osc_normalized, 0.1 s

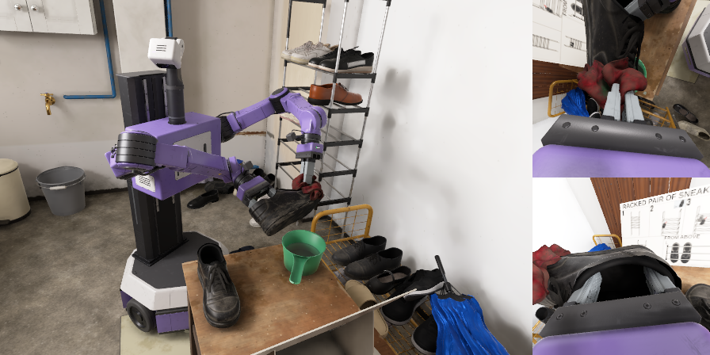R 545 -91 766, 94 -13 -32, -16 -98 -8, 75. L 564 74 808, 20 -43 -88, -79 47 -40, 10. Base. Camera 951 -834 1277, -46 77 -43, 84 54 6

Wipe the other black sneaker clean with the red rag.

[0.000, 0.000, 0.000, 0.000, 0.000, 0.000, -1.00, -0.023, -0.144, 0.024, 0.000, 0.000, 0.000, 0.87, 0.000, 0.000, 0.000]
